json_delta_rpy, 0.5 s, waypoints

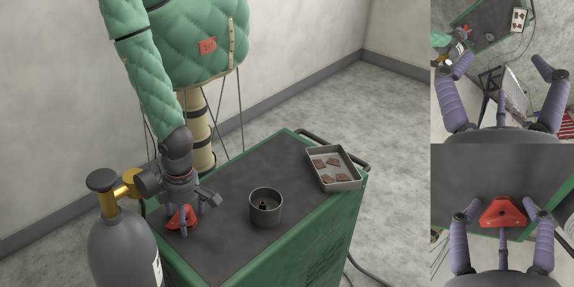R 462 -379 754, 0 0 -100, 77 -64 0, 80. L 564 -90 1343, 0 0 -100, 0 100 0, 102. Camera 1037 -742 1510, -61 50 -61, 66 75 -4

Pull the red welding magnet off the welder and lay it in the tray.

{"right": {"position": {"x": 0.3, "y": 0.1, "z": 0.1}, "rotation": {"roll": 0.0, "pitch": -0.2, "yaw": 0.0}, "grip": 0.41}, "left": {"position": {"x": 0.1, "y": -0.3, "z": -0.1}, "rotation": {"roll": -0.1, "pitch": 0.0, "yaw": 0.0}}}
